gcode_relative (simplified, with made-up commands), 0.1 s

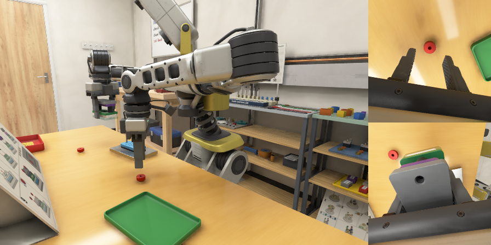R 340 -117 136, 0 0 -100, -96 -29 0, 53. L 330 214 62, 0 0 -100, 47 88 0, 47. Base. Camera 530 752 290, -52 -82 -22, -84 54 0

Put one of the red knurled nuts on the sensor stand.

T1 G91 G1 X-12.5 Y20.0 Z-0.5 A0.0 B0.0 C0.0 S43.3
